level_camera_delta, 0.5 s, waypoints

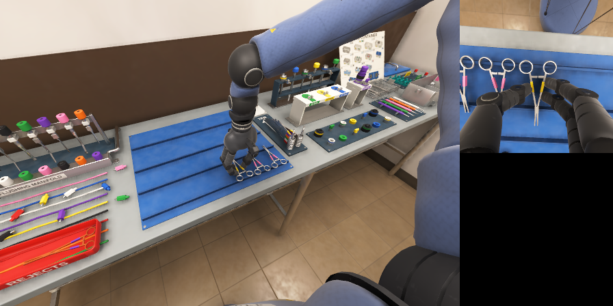R 33 506 447, 0 100 0, -90 0 -44, 18, tips 0 -19 176, 15 23 178, -15 19 178. Base. Head -14 44. Camera 538, 0 70 71, 100 0 0

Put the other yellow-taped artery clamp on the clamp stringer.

R500479500500500500484t500506498i500493498m500495498 B500500500 E501500
